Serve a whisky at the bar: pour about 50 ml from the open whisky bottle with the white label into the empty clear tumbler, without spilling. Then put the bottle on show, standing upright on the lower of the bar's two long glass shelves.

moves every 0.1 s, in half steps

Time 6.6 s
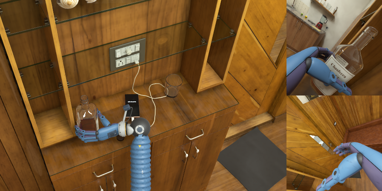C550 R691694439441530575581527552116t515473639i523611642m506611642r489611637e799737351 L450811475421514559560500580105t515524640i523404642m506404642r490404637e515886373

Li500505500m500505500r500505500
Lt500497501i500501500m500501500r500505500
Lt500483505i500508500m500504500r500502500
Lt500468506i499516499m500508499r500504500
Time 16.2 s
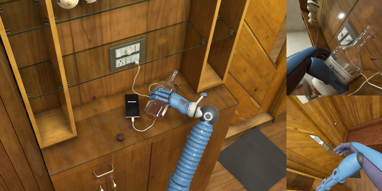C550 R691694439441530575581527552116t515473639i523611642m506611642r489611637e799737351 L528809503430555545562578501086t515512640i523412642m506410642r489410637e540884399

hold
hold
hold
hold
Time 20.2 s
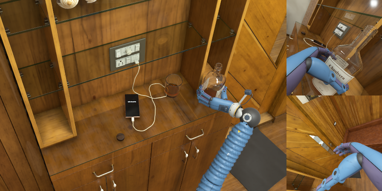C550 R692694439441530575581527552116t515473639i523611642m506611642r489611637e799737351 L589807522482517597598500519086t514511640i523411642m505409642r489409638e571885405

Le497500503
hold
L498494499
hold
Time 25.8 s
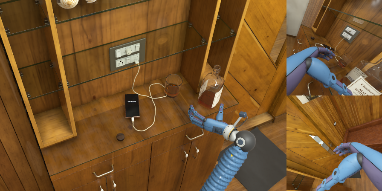C550 R692694438441530575581527552116t515473639i523611642m506611642r489611637e799737351 L578809493488521597599498512116t515527639i523389642m506389642r489389638e561894388

L410504497494508502500e431504472
L414504519496506501500e437496483
L421508537496506501500e446492493
L431510549498504499500e454490501
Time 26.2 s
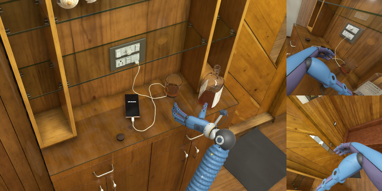C550 R691694439441530575581527552116t515473639i523611642m506611642r489611637e799737351 L563811497493523597600499508116t515527639i523389642m506389642r489389638e548894383

L437512556498504499500e460488507
L441510555498504501500e467488508
L446508551e471488508
L457506539498502501500e478490509
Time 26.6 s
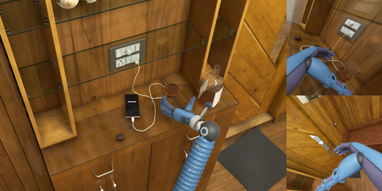C550 R691694439441530575581527552116t515473639i523611642m506611642r489611637e799737351 L550814510495525597600499505116t515527639i523389642m506389642r489389638e540892385

L470502527e484492509
L484502515
hold
hold
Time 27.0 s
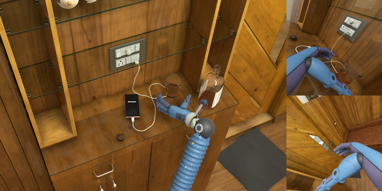C550 R691694439441530575581527552116t515473639i523611642m506611642r489611637e799737351 L547815513496526597600499504116t515527639i523389642m506389642r489389638e538891386

L499496498
hold
hold
hold
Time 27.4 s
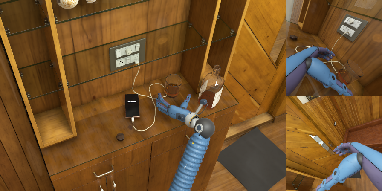C550 R691694439441530575581527552116t515473639i523611642m506611642r489611637e799737351 L547815513496526597600499504116t515527639i523389642m506389642r489389638e538890386

L501496498
hold
hold
hold
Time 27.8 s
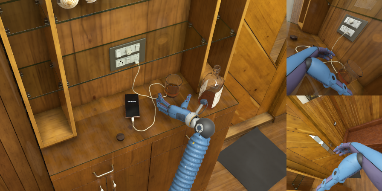C550 R691694439441530575581527552116t515473639i523611642m506611642r489611637e799737351 L547815513496526597600499504116t515527639i523389642m506389642r489389638e538890386

L501500510t500498501i500501500m500501500r500501500
L500502523501500502500t500493503i500504501m500502501r500505500
L500506537500500506500t500498501i500503500m500503500r500503500
L501508546500500508500t500497501i500503499m500505500r500504500e494488521
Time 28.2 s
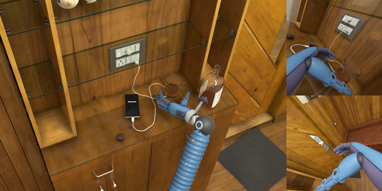C550 R691694439441530575581527552116t515473639i523611642m506611642r489611637e799737351 L547816520495526597600502504116t515523640i523393643m506392642r489392638e539890388

L500508550500500506500t500497501i500502499r500504500e492486523
L499508546t500495501i500504500m500505500r500505500e498488521
L499508540501502502500t500497501i500502500m500501500
L499506532t500496502i500503501r500502500
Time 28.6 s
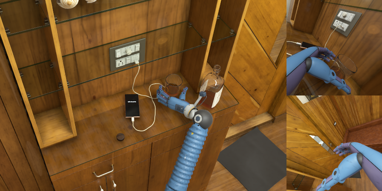C550 R691694439441530575581527552116t515473639i523611642m506611642r489611637e799737351 L547819529495525597600505504107t515519642i523396642m506396642r489398638e538887392

L499502525m500501500
L500502521t500499500i500503500m500503500r500501500
L499500511t500501499m500504500r500501500
hold
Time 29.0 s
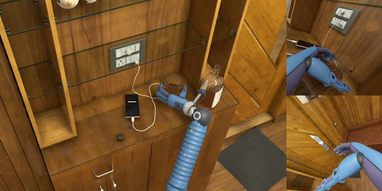C550 R691694439441530575581527552116t515473639i523611642m506611642r489611637e799737351 L546820533495525597600505504102t515517642i523400642m506399642r489399637e539886395

hold
Li500501500m500501500r500502500
Lt500497500i500504500m500505500r500505500
Li500504500r500505500
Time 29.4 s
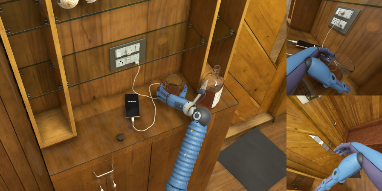C550 R691694439441530575581527552116t515473639i523611642m506611642r489611637e799737351 L546820533495525597600505504097t515515642i523402642m506403642r489403637e539886395

Lt500497500i500504500m500505500r500505500
Lt499498501i500504500m500505500r500505500
Lt499498502i500504500m500505500r500505500
Li500504500m500505500r500505500
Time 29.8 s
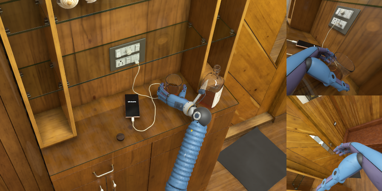C550 R691694439441530575581527552116t515473639i523611642m506611642r489611637e799737351 L546820533495525597600505504090t515513643i523407642m506409642r489409637e539886395

Lt500498501i500504500m500505500r500505500
Lt500494498i500505500m500505500r500505500
Li500505500m500505500r500505500
Lt500494498i500505500m501501500r500505500
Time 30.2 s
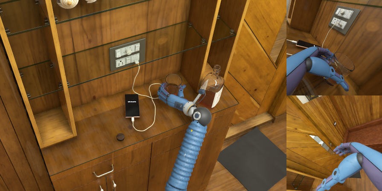C550 R691694439441530575581527552116t515473639i523611642m506611642r489611637e799737351 L547820533495525597600505504085t515512640i523412642m506413643r489414638e539886395

Lt500497502i500501500r500500499
Lt500487505i500506500m500505499r500501500
Lt500477506i499512498m500508498r500503500
Lt501471505i499516498m500510498r500504500
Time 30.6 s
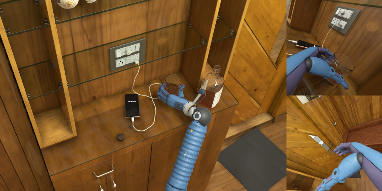C550 R691694439441530575581527552116t515473639i523611642m506611642r489611637e799737351 L547820533495525597600505504080t515508643i523413642m506413642r489414637e539886395

Lr500505500
Lt500475504i499517498m500511498
Lt500476504
hold
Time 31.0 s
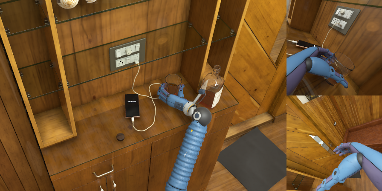C550 R691694439441530575581527552116t515473639i523611642m506611642r489611637e799737351 L547820533495525597600505504078t515506644i523413642m506413642r489414638e539886395

hold
L499486498
L501474498
L504462491501500496500e504490520
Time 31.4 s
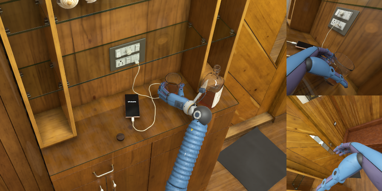C550 R691694439441530575581527552116t515473639i523611642m506611642r489611637e799737351 L547817533495526597600505504077t514505644i522413642m506413642r489414638e539886396

L506458484500500494500
L506462479500500494500
L507472481500500494500t501479503r501506499
L505484490
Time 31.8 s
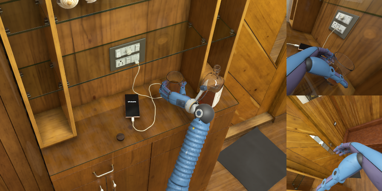C550 R691694439441530575581527552116t515473639i523611642m506611642r489611637e799737351 L548812530496526597600500504078t514505644i522413642m506413642r489414638e541885399

L501490496
hold
hold
hold
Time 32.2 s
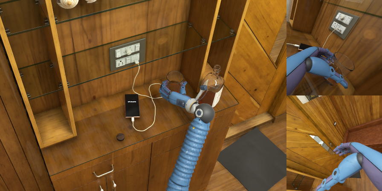C550 R691694439441530575581527552116t515473639i523611642m506611642r489611637e799737351 L548811530496526597600500504078t514506644i522413642m506413642r489415638e541885399

hold
hold
hold
hold
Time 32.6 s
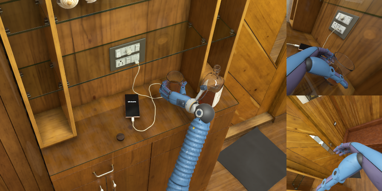C550 R691694439441530575581527552116t515473639i523611642m506611642r489611637e799737351 L548811530496526597600500504078t514506644i522413642m506413642r490415638e541885399

L504484493501498502500
L507474488500498506500
L511462482499496511500e492488517
L514452477498496515500e488484522
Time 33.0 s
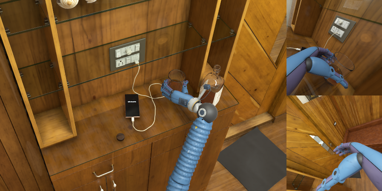C550 R691694439441530575581527552116t515473639i523611642m506611642r489611637e799737351 L549807528494526596600504506078t514506644i522413642m506413642r489415638e541883401

L519442474497496518500e489478528
L523434470496494522500t502479503e489474532
L524430468495494524500e487470535
L527434469495494524500e487472535
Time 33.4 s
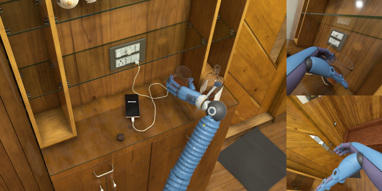C550 R691694439441530575581527552116t515473639i523611642m506611642r489611637e799737351 L554794521485528595597521510080t515508643i522413642m506413643r490415637e538878407

L525436472497494524500e489470534
L524438474497494524500e489470532
L522444477496494522500e488470531
L520448477496494522500
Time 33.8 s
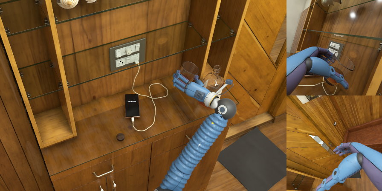C550 R691694439441530575581527552116t515473639i523611642m506611642r489611637e799737351 L558782517475527593592538513080t515508643i522413642m506413643r490415637e536872414

L521452479496496522500
L520454482498496521500
L521460486497496520500
L519464488497494520500
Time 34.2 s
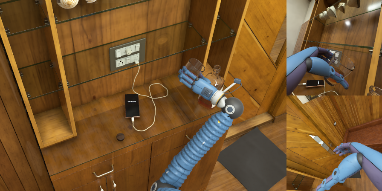C550 R691694439441530575581527552116t515473639i523611642m506611642r489611637e799737351 L562774513468525591585551515080t515508643i522413642m506413643r490415637e534866419

L518468491497494520500t500478504i500515498m500509498r500504500e489478520
L519474492497496518500e486478517
L517478495497496518500
L516482497497496518500
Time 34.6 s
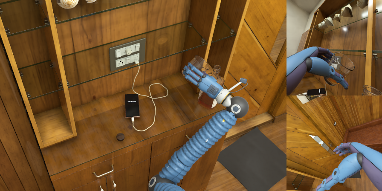C550 R691694439441530575581527552116t515473639i523611642m506611642r489611637e799737351 L565770512462523590577561517080t515508643i523413642m506413643r489415638e532862423

L516484499499496517500
L515486500498496515500
L515488502498496515500
L515490502496498516500
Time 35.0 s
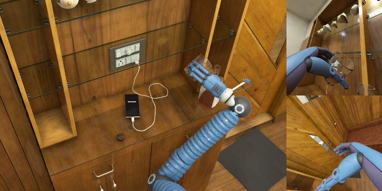C550 R691694439441530575581527552116t515473639i523611642m506611642r489611637e799737351 L568768513457520588569570518080t515508643i523413642m506413643r489415638e530859425

L517490501496498516500
L515488500498496515500e490486507
L515488500498496515500e490486507
L513490500498496515500e492488507
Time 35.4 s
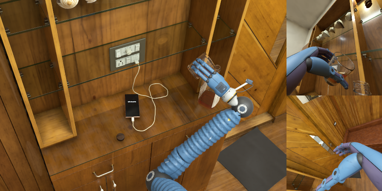C550 R691694439441530575581527552116t515473639i523611642m506611642r489611637e799737351 L571766514452516586559579518080t515508643i523413642m506413643r489415638e528856426

L511492501497498511500
L508492500498500509500
hold
hold
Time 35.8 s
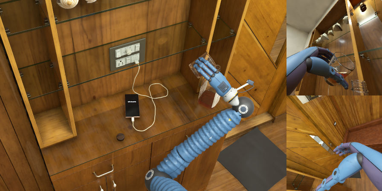C550 R691694439441530575581527552116t515473639i523611642m506611642r489611637e799737351 L572765514450515586555582518080t515508643i523413642m506413643r489415638e527855427

hold
hold
L501496498500498500500
hold
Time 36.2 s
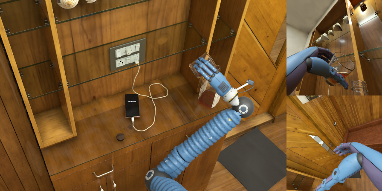C550 R691694439441530575581527552116t515473639i523611642m506611642r489611637e799737351 L572766514450515585555582518080t515508643i523413642m506413643r489415638e527855427

hold
hold
hold
hold
